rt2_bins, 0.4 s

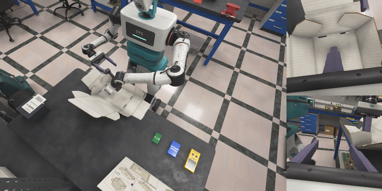R 275 -178 30, 10 98 -18, 99 -10 1, 100. L 444 -65 19, 0 -48 -88, -100 4 -2, 0. Base. Camera 809 375 847, -48 -22 -85, -50 86 6

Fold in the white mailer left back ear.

0 136 159 176 59 135 139 170 130 138 150 122 129 131 255 128 128 128
